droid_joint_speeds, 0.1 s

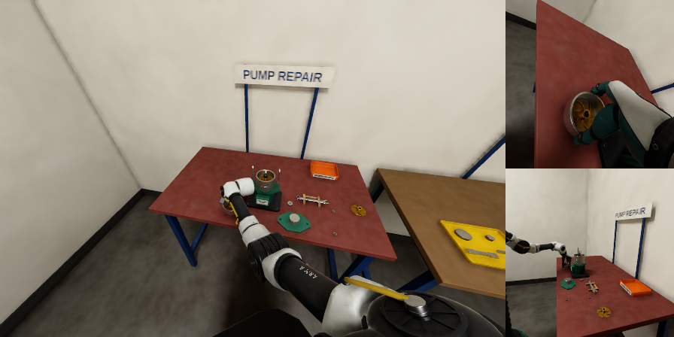R joints 40 -5 49 7 -55 -18, 649 -151 38, -1 -1 -100, 95 31 -1, 88, tips 14 -5 125, 24 98 125, 6 99 125, -10 43 56, -22 42 51. Torso joints 438. Base. Camera 75 -36 733, 72 -30 -62, -38 -92 0

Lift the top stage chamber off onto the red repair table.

[0.00, -0.01, -0.03, -0.01, 0.02, 0.00, 0.23, 0.000, 0.000, 0.000, 0.000, 0.000, 0.000, 0.000, 0.000, 0.000, 0.000, 0.000, 0.000, 0.000, 0.000, 0.000, 0.000, 0.000, 0.000, 0.00]
